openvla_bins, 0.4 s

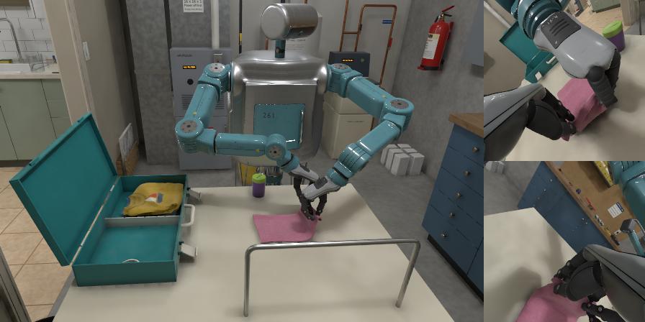R 217 128 1091, 4 93 36, 100 -4 1, 1, tips 14 34 125, 25 49 125, 5 51 126. L 222 168 1013, 3 89 45, 99 -8 9, 2, tips 15 -32 126, 23 -48 125, 4 -50 125. Base. Camera 1477, 1 -89 -45

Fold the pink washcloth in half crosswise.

96 122 122 129 133 117 0 128 128 128 128 128 128 128 128 128 97 121 122 130 133 117 0 128 128 128 128 129 128 128 128 128 128 128 128
